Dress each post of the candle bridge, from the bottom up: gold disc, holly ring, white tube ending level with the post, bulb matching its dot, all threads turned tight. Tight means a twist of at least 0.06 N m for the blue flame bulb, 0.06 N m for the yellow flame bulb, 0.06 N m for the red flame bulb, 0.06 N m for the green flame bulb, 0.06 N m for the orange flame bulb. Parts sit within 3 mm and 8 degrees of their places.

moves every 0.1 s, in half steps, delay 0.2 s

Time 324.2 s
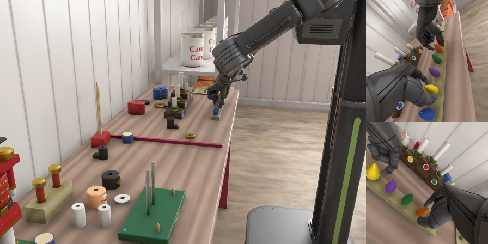C520 R544617656500600500402500519014t513520605i513557606m505536562r491534556l482533550e613532696 L538617621500600500549500413014t513480605i513442605m505464562r492466556l482467550e538549530

Rt500505500i500493500 L503500499t500496500i500505500
Rt500501499i500497499 Lt500496500i500505500
Rt500505498i501493497m500500499r500500499 Lt500495500i500501500
Rt500507498i501492497m500500497r500500497l501500498 Lt500496499i500505499r500500499l500500499
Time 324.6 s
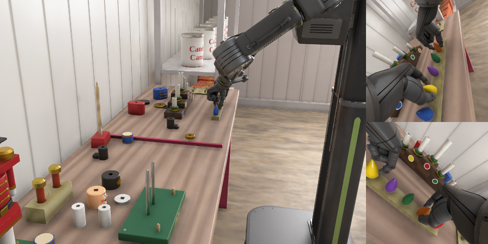C520 R544617655500600500402500519009t513523605i513553607m505536562r491534556l482533550e613533696 L538617621500600500549500413009t513476605i513446606m505464562r492466556l482467550e538549530

Rt501508498 Lt500495498i501507498m500500498r500500497l500500498
Rm500500497 Lt500494498i501510497m500500497
R503496499m500500497r500500498l500500498 L501498498i501509498l501500498
R503494499i501492498r500500498 L501494498i501508498m500500497r500500498l501500498
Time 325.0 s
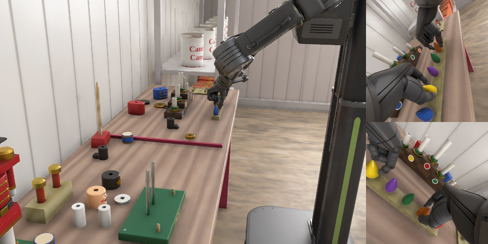C520 R544617656500600500402500519008t513523604i513552605m505537560r491534553l482533548e613533696 L538617621500600500549500413007t513475604i513447606m505463561r492466554l482467549e538549530

R503484499m500500497r500500498l500500498 L501484498t500493498r500500498
R501474498r500500498l501501498 L501472498m500500497r500500498l500500498e488482498
R501464498m500500498r500500498 L501464498r500499498
R501462498 L503462499t501492498l500499499
